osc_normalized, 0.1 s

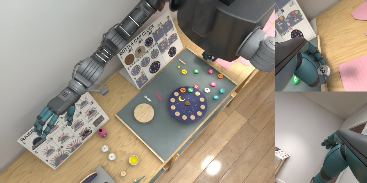R 747 -83 649, 72 16 -67, 67 6 74, 96, tips 15 -12 123, 21 106 124, 4 106 125, -13 107 122. L -165 -38 45, 0 0 -100, -23 97 0, 23, tips 14 -27 124, 24 -65 125, 6 -66 125, -10 -42 57. Base. Camera 677 313 1439, -24 -34 -91, -71 70 -8

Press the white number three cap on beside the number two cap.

[0.000, 0.000, 0.000, 0.000, 0.000, 0.000, -1.00, 0.000, 0.000, 0.000, 0.000, 0.000, 0.000, 0.000, 0.000, 0.000, 0.000, 0.000, 0.000, 0.036, 0.012, 0.014, -0.002, 0.004, 0.100, 0.81, 0.000, 0.000, 0.000, 0.000, 0.000, 0.000, 0.000, 0.000, 0.000, 0.000, 0.000, 0.000, 0.000, 0.000, 0.000]
